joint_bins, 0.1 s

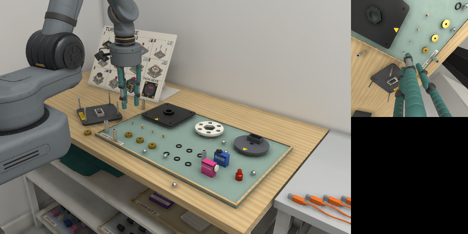R joints -16 4 20 131 -8 32 18, 480 103 904, 0 1 -100, -26 -97 -1, 38. Torso joints 753. Camera -171 -648 1319, 69 58 -43, 64 -77 1

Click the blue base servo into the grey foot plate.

138 130 127 130 127 126 115 75 128
